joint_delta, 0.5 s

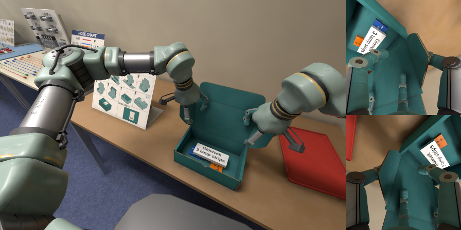R joints 90 35 -74 116 -141 117 122, 512 -118 988, 35 9 -93, -13 99 5, 65, tips 0 -42 147, 35 20 146, -33 21 147. L joints 104 35 -94 105 -117 88 109, 548 107 989, 30 -19 -94, 45 89 -4, 65, tips 0 43 147, 36 -21 147, -32 -21 146. Torso joints 305. Base. Head 20 40. Camera 106 29 1349, 71 26 -65, 35 -94 0

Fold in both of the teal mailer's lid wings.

R481438518526396557740501t500504499i500500500m494499500 L472476545567407515807502t500497500i500500500m491501500 B500500500
